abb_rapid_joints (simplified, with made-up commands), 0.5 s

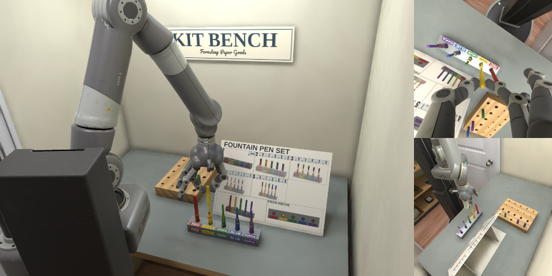R joints 35 18 -10 133 -1 36 -161, 331 -252 201, -1 4 -100, -18 98 4, 9, tips 0 -19 176, 30 95 176, 0 14 178, -30 99 175. Torso joints 884. Base. Camera -603 -365 875, 89 10 -45, 8 -100 -6
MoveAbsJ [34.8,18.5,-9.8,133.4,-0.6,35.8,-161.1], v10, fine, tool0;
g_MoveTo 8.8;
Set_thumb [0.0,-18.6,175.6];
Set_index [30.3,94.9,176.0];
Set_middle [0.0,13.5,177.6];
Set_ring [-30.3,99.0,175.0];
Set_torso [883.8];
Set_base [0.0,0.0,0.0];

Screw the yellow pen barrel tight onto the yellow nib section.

MoveAbsJ [41.1,24.0,-2.9,133.7,-1.3,28.4,-156.8], v80, fine, tool0;
g_MoveTo 0.0;
Set_thumb [0.0,-9.5,172.1];
Set_index [30.3,94.5,176.2];
Set_middle [0.0,-0.3,171.6];
Set_ring [-30.3,98.8,175.1];
Set_base [0.0,-0.1,0.0];
